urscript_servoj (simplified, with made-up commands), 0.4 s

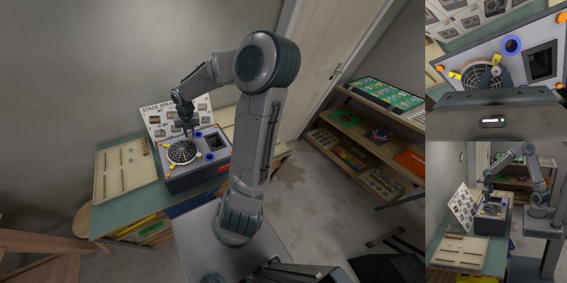R joints 42 23 53 116 -24 52 -138, 483 18 1071, 0 0 -100, -30 -95 0, 23. Torso joints 592. Base. Camera -7 118 1599, 58 -27 -77, -42 -91 0
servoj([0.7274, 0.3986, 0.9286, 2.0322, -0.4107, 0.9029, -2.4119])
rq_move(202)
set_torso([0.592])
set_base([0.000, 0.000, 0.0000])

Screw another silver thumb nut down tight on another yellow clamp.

servoj([0.7625, 0.4345, 0.9724, 2.0204, -0.4489, 0.9098, -2.5895])
rq_move(216)
set_base([0.000, 0.000, -0.0003])
